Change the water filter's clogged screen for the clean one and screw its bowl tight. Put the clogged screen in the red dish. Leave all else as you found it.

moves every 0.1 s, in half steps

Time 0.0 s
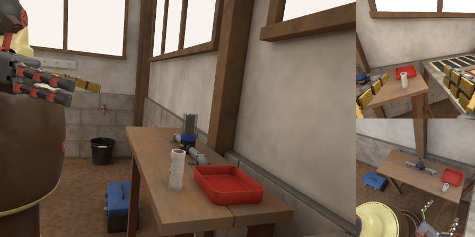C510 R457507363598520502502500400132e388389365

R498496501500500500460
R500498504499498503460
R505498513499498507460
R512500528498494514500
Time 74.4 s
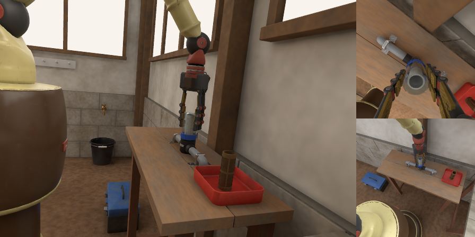C510 R514535457500600500582500443055e446388440

hold
R501496497
R501496497500496500500
R499496498500464500500
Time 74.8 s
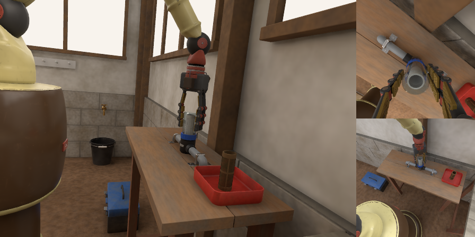C510 R515536457500600500583500444061e446389439

R499496498500422500500
R499496498500398500500
R499496498500394500500
R499496498500394500500
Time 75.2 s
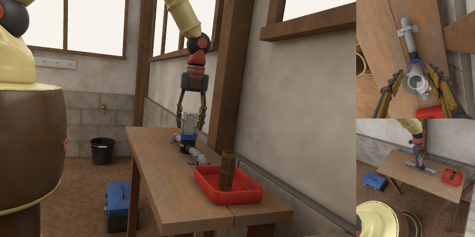C510 R515535457500600500598500519061e446389440

R499496498501394502500
R499496498501392502500
R499498498502392499500
R498498496502394499500
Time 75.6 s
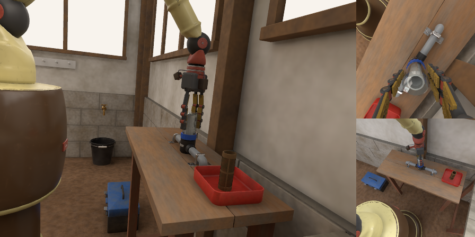C510 R515536457500600500554500584061e446389440

R498496496500394500500
R499496498500394500500
R499496498501394502500
R499496498501394502500
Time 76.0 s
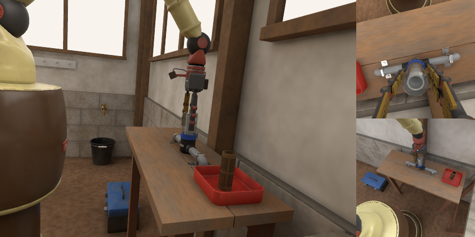C510 R515535457500600500477500597061e446389440

R499496498500394500500
R496498497500394500500
R496498497500394500500
R499498498500394500500
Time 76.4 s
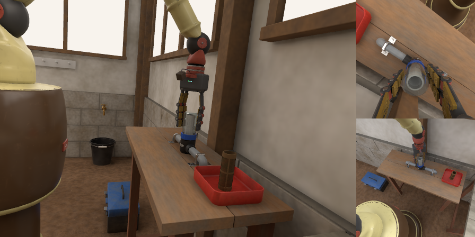C510 R515535457500600499414500551061e445389440

R499496498502394499500
R499496498503394501500
R498496496500394500500
R499498498500394500500
